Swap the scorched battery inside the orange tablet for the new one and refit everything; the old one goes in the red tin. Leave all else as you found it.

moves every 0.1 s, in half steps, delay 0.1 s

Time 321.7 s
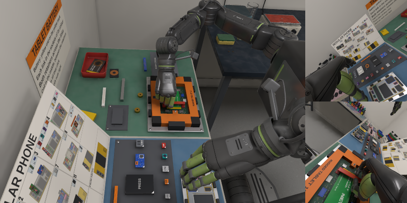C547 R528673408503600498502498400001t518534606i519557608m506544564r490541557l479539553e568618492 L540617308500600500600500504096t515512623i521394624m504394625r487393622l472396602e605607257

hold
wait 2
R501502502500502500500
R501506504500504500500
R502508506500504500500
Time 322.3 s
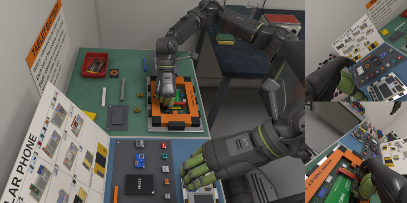C547 R528674408503600498500498400001t518534606i519557608m506544564r490541557l479539553e568618492 L540617308500600500600500504096t515512623i521394624m504394625r487393622l472396602e605607257

R501506504500504500500
R501506502
R501504502
R501504502e499496498
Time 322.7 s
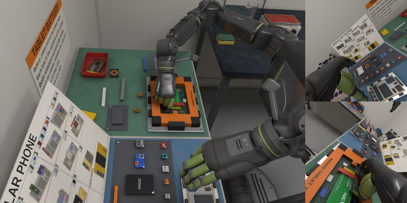C547 R528675408503600498498498400001t518534606i519557608m506544564r490541557l479539553e569619493 L540617308500600500600500504096t515512623i521394624m504394625r487393622l472396602e605607257

hold
hold
hold
hold
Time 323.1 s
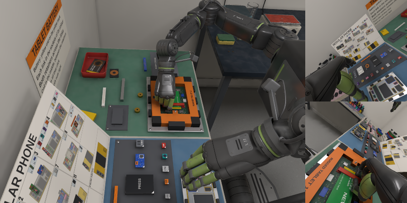C547 R528676408503600498498498400001t518534606i519557608m506544564r490541557l479539553e569618493 L540617308500600500600500504096t515512623i521394624m504394625r487393622l472396602e606607257

hold
hold
R503500500
R503502500
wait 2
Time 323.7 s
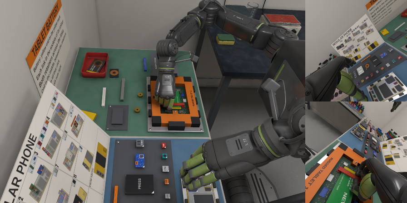C547 R528676408503600498498498400001t518534606i519557608m506544564r490541557l479539553e569618493 L540617308500600500600500504096t515512623i521394624m504394625r487393622l472396602e606607257

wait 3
R501500502t500503499i500497499l500499500
Rt500500501i500499500l500500501
Rt500498500i500502500l500501500
Rt500495500i500505500l500501500
hold
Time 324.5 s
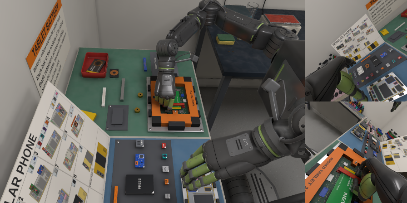C547 R528676408503600498498498400004t518532606i518559608m506544564r490541557l479540553e569618493 L540617308500600500600500504096t515512623i521394624m504394625r487393622l472396602e606607257

Rt500499500i499504500m500500503r500500502l500500502
Rm500500506r500498503l501499503
Rm500499507r500499505l501498503
Rm500500506l501499503
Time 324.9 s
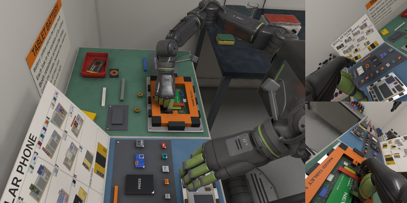C547 R528676408503600498498498400007t518531606i518563608m506543569r491539560l479538556e569618493 L540617308500600500600500504096t515512623i521394624m504394625r487393622l472396602e606607257

R501496502m500500504l500500502
R501494502r500500502
R503490500m500500502r500500502l500500501
R503490500l500501501
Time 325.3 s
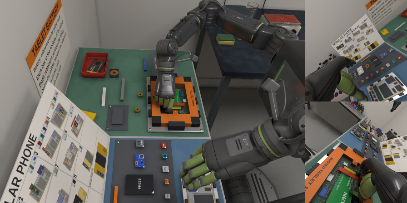C547 R528675408503600498498498400007t518531606i518563608m506543573r491540564l479538558e569618493 L540617308500600500600500504096t515512623i521394624m504394625r487393622l472396602e606607257

R501490502r500500502
Rl500501501
hold
hold
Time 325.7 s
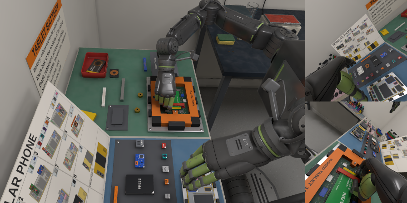C547 R528674409503600498498498400007t518531606i518563608m506543574r491540565l479539559e569618493 L540617308500600500600500504096t515512623i521394624m504394625r487393622l472396602e606607257

R508498501501498502500t500505500i501494499
R516498501502496503500
R518496501501496504500i501495500
R517496502500496503500i500495500
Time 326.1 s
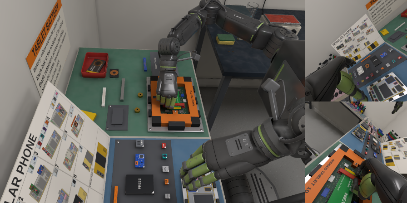C547 R530674408501600499501499400000t518536606i519557608m506543574r491540565l479539559e570617494 L540617308500600500600500504096t515512623i521394624m504394625r487393622l472396602e606607257

R518498504501496502500t500501500i500495500
R517500502501496502500t500496500i501495500
R511504501t500499499i500499499
R504508502t500503498i500497498m500500498r499501499l500500499
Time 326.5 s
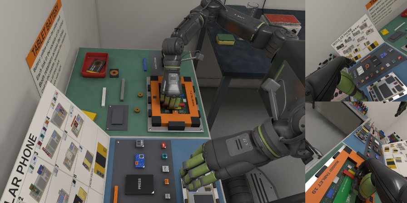C547 R533675409500600500503500400000t518534606i519553608m506543574r491540565l479539559e571617495 L540617308500600500600500504096t515512623i521394624m504394625r487393622l472396602e606607257

R501514502t500504500i500498500m500501500r499501501l500499500
R503518500t500504501
R502522503t500503502r500500501l500500501
R502528503 L501498502
